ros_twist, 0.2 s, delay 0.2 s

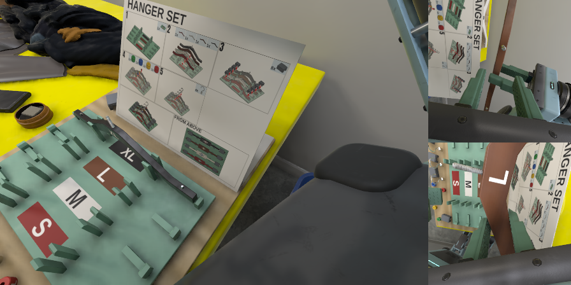R 565 -129 408, 5 25 -97, 60 -78 -17, 29. L 568 -49 446, 28 -84 -47, 9 -46 88, 40. Base. Head -34 52. Camera 217 -42 412, 51 -34 -79, -56 -83 0

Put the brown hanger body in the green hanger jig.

right_twist: {linear: {x: 0.000, y: 0.000, z: 0.000}, angular: {x: 0.00, y: 0.00, z: 0.00}}
right_gripper: {position: 0.001}
left_twist: {linear: {x: 0.102, y: -0.052, z: -0.043}, angular: {x: -0.02, y: 0.01, z: 0.00}}
left_gripper: {position: 0.040}
cmd_vel: {linear: {x: 0.000, y: 0.000}, angular: {z: 0.00}}
head: {pan: 0.00, tilt: 0.00}
